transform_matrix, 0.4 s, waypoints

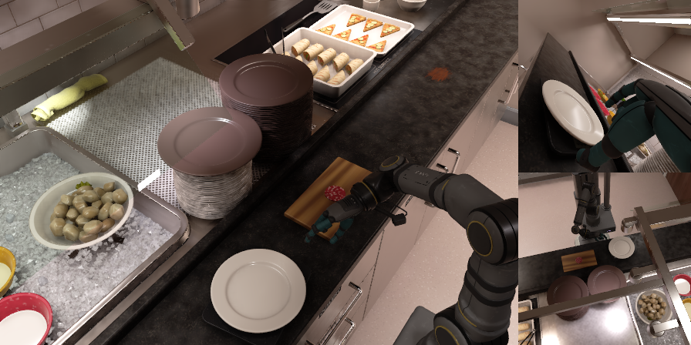R 388 6 995, 24 51 -83, 35 75 56, 46, tips 13 -1 103, 12 78 102, 5 36 63. Camera 81 559 1821, 46 -54 -70, -78 -62 -4
matrix: -0.906 0.349 0.239 0.388 0.423 0.752 0.506 0.006 -0.003 0.559 -0.829 0.995; gripper: 0.046; thumb: 0.013 -0.001 0.103; index: 0.012 0.078 0.102; middle: 0.005 0.036 0.063

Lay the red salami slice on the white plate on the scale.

matrix: -0.908 0.391 0.148 0.422 0.418 0.853 0.313 -0.077 -0.004 0.346 -0.938 0.997; gripper: 0.031; thumb: 0.013 0.012 0.097; index: 0.013 0.066 0.097; middle: 0.005 0.036 0.061
